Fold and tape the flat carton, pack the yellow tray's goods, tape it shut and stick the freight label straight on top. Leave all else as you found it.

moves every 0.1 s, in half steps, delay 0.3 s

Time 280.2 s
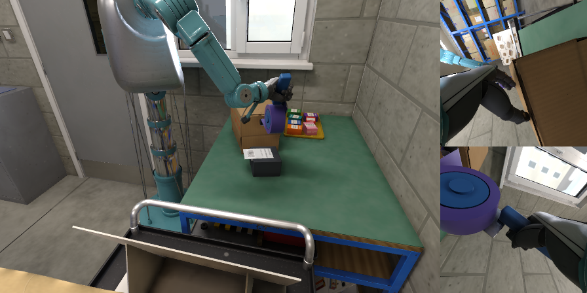C529 R559562445594533497517460590000t534570602i519534593m507535567e470497427 L530594544577546456547507588069t515495625i521411626m504410625e459532623

R494512532492494502500 L502514502503498504500
R496510531502496502500 L500514502
R497506527513498504500 Li502500500
R499502527517498505500
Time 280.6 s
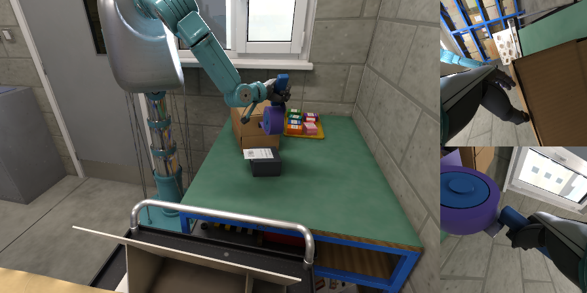C529 R558564449595532498514466593000t534570602i519534593m507535567e470497427 L530595544577546456546507588070t514496625i521412626m504410625e459533622

R499502525517498503500 Li503500500
R498502523515500503500 Lt507500500
R498500519513500504500t496515486m499505498 Li504499500
R499498516i500497494
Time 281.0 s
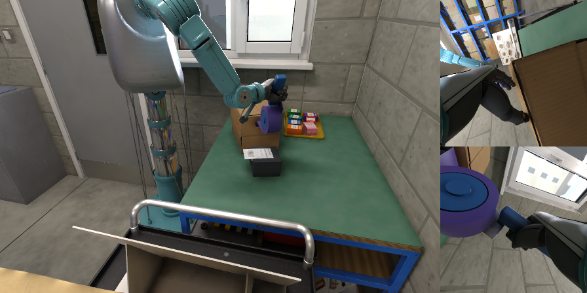C529 R558565455595533501513460591000t534569603i519534592m506536567e471498427 L530595544577547456546507588070t513496624i520412625m504410625e459532622

R500498512511500504500t495516485m499505498 Lt508499500
Li504499500
Rt494516486m500503495
R499500506509502502500m501502493 Li505499500
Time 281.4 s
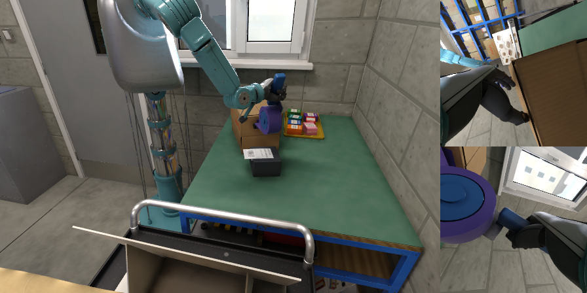C529 R557566457595533503512457590000t534569603i519534591m505538569e471499428 L530595544577547456546507588070t513496624i520411625m504410625e459532622

R500500510 Lt508499500
R499500515
R499498516 Lt508499500
R499498516
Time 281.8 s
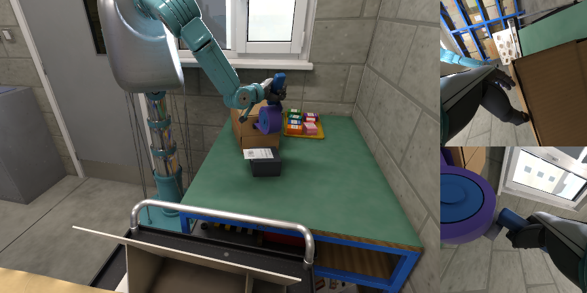C529 R557566457595533503512457589000t533569603i520534591m505538569e471499428 L530595544577547456546507589070t513496624i521411625m504410625e459532622

R501498516 Lt509499501
hold
Li504499501
hold
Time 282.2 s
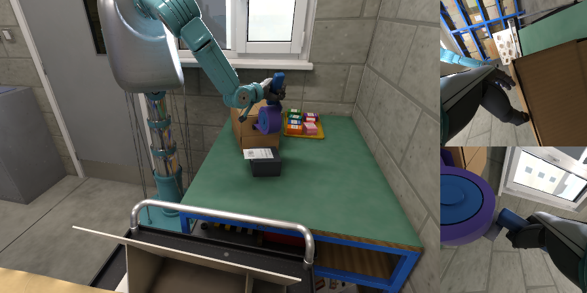C529 R557566458595533503512458590000t533568603i520534591m505538569e471499428 L530595544577547456546507588070t514496624i521411625m504410625e459532623

R500498510
R500494512511502504500
R499486515509502502500 Li504498500
R500476518507502503500
R498470523507502503500
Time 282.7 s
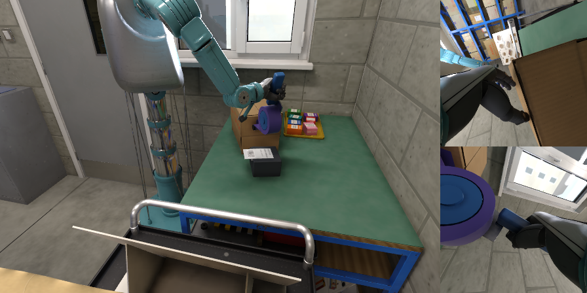C529 R557566459595533503512458590000t533568603i520534591m505538569e471499428 L530595544577546456546507588070t514495624i521411626m504410625e459532623

R498468523507502503500
R498468523507502503500
R501466524504502501500 Lt509500500
R501466526504504501500
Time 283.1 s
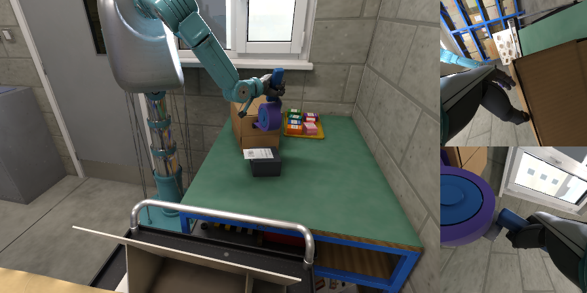C529 R557562461595532501512462592000t533568603i520534591m505538569e470496427 L530595544577547456546507588070t514495624i521411626m504410625e459532623

R499468527500506502500
R497470527498508500500
R498470529496510499500
R498470529494510499500
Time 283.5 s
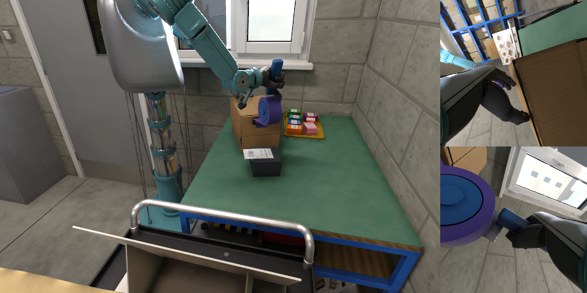C529 R557556464595531499512467594000t533568603i520534591m505538569e467491425 L530595544577546456546507588070t514495624i521411626m504410625e459532623

R498470529494508499500
R497472527492508500500
R498476529492506500500 Li504498499
R498482533492504500500t495516486 Lt510501500
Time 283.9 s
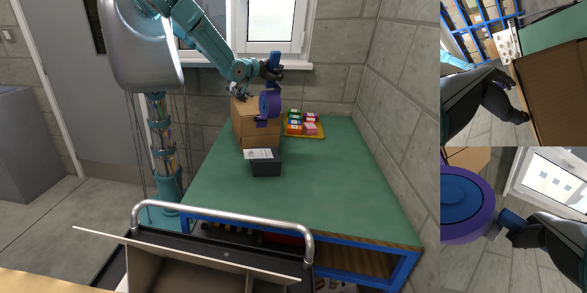C529 R556550468595529491516478596000t533568603i520534591m505538569e464487424 L530595544577546456546507588070t514495624i521411626m504410625e459532623

R497488535490502500500m500502492 Lt510501501
R497490535488502500500m500501491
R497490535488500500500t494515486m501501490 L500514502500500502500
R497490537488500500500t493515486m501501489 Li504498501
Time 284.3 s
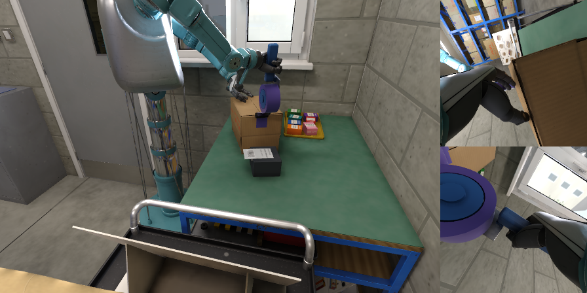C529 R555545473596525485519488597000t533569603i520534591m505538569e463485424 L530595544577546456546507589070t514495624i521411625m504410625e459532623

R497490537488500500500
R497492537490500500500 Li503498501
R497494535490500500500
R497496535490502500500 Li503497500
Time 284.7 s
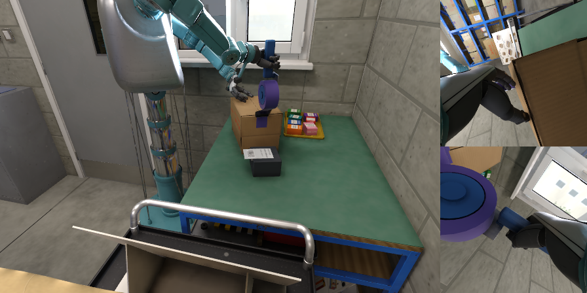C529 R554542479596522481519500598000t533569603i520534591m506538568e464485424 L530595544577546457546507589070t514495625i521411625m504410625e459533623

R497498537492502500500 Lt510501499
R497500537492500502500
R498502539494500501500 Lt509501499
R496504544496500501500
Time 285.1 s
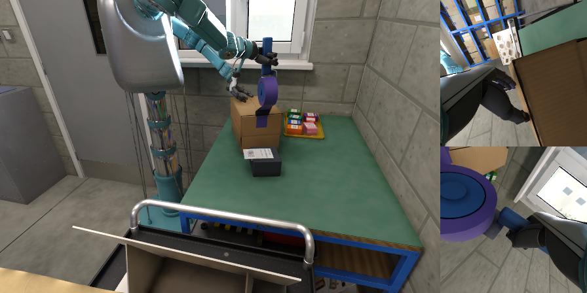C529 R554540485596518479519511598000t533569603i520534591m506537568e466487425 L530595544577546456546507588070t514495625i521411626m504410625e459533623

R495506548496500501500
R495506554498500500500
R492510563500500500500
R495512564498500500500t495515486m499504495
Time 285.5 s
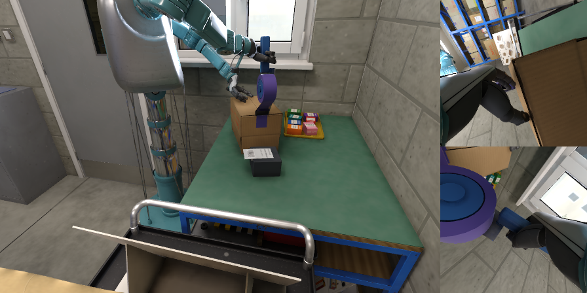C529 R553540492596515477520519596000t533569603i520534591m506537568e469491426 L530595544577546456546507588070t514496624i521411626m504410625e459533622

R495512566496500501500 Lt509501501
R495514566494500499500t494515486m499503495
R493514567494500499500m499502494e546552546 Lt510502501
R493514565496500499500t493515486m500502492e545548550
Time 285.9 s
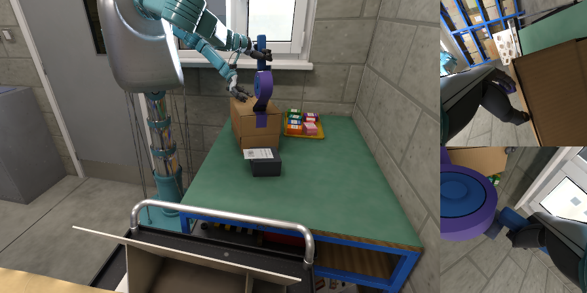C529 R551539504596514477519523595000t533570602i520534591m506537568e476499430 L530595544577546456546507588070t514495624i521410626m504410625e459533622

R495512556498500498500t492515486m501501491e537540544
R498512541e526532536
R498512523e513520522
R500512508502500502500t494515486i500496494m500503494 Li502498499
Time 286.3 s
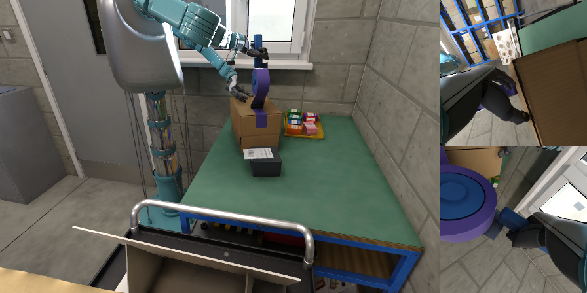C529 R550539518596512476519528594000t533570603i520534591m505538568e485509438 L529595544577546456546507588070t514495625i521411626m504410625e459533622

hold
Rm501502493
Rt494515485m501502492 L503512504
Rm501501491 L503502504
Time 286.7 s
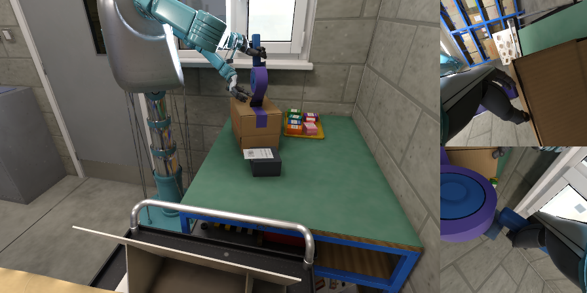C529 R549539523596512476520530593000t533570602i520534590m505538568e489512443 L530595544577546456546507589070t514495625i521411625m504410625e459533623

L500492502500498502500t509502499
Rt495515486m500503495 L491486498497490496500i502499501
Ri500496494m499503494 L478486494496480491500i499501501
Rt494515486 L469492490493472485500t501501500i498502501
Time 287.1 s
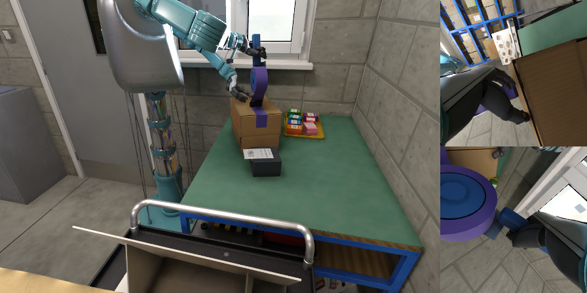C529 R549539523596512476520530593000t533570602i520534590m506538568e489512443 L530595544577546457546506589070t515495625i522410625m504410625e459532623

Rm499502493 L467498488494468481500t495499500i498502500
Rt493515485m500501491 L465504491494466479500t493499501
Rt492515485m501501490 L466504493494466479500
L468508492494466481500t497499500
